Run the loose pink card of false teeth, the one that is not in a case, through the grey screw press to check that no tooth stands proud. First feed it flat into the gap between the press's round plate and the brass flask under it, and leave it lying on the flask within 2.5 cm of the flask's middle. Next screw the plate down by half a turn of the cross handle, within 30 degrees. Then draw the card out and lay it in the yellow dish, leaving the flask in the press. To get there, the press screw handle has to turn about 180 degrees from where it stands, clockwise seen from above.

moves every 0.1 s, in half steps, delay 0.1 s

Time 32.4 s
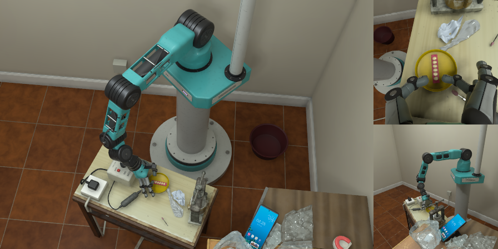C559 R480947442557580485476498403022t500480608i519576616m500517610r481577616

R513414536497520487500t500499500i500506496m500501500
R509430531497518490500t500496500i500505496m500504500
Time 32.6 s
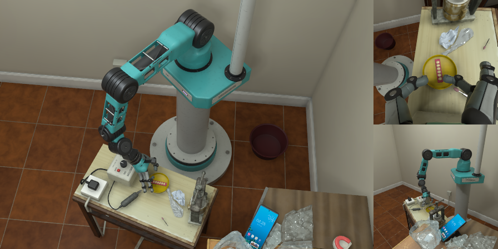C559 R481939444559578481470499404024t500480608i519581613m500519609r481582612

R506454521499512493500t500494500i500503497m500506500r500503497
R503474510t500494500
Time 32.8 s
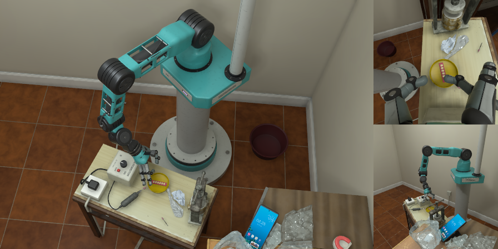C559 R482931448561576475464499407027t500479608i519584610m500520609r481584610

R502488506500502497500
Ri500502498r500503497
